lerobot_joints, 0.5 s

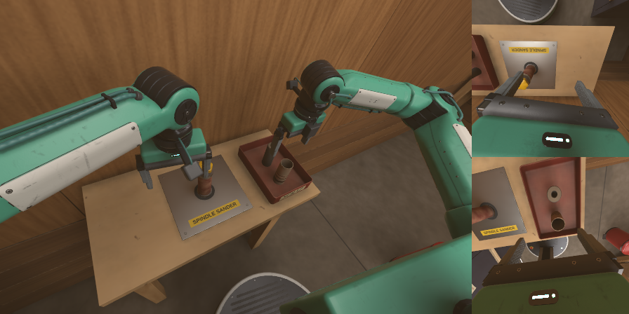R joints 98 24 -79 108 -79 101 -106, 493 -35 197, 1 0 -100, 20 -98 0, 110. L joints -37 120 57 124 118 -88 -122, 432 289 229, 0 0 -100, -3 100 0, 110. Torso joints 534. Base. Camera 161 296 638, 57 -28 -77, -29 -95 13
{"right_j1.pos": 98.3, "right_j2.pos": 24.1, "right_j3.pos": -79.1, "right_j4.pos": 107.6, "right_j5.pos": -78.9, "right_j6.pos": 101.2, "right_j7.pos": -106.3, "right_grip.pos": 100, "left_j1.pos": -37.2, "left_j2.pos": 120.1, "left_j3.pos": 56.6, "left_j4.pos": 124.5, "left_j5.pos": 117.6, "left_j6.pos": -88.4, "left_j7.pos": -121.5, "left_grip.pos": 100, "t1.pos": 534.1, "forward.pos": 0.0, "left.pos": 0.0, "turn_left.pos": 0.0}

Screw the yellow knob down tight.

{"done": true}
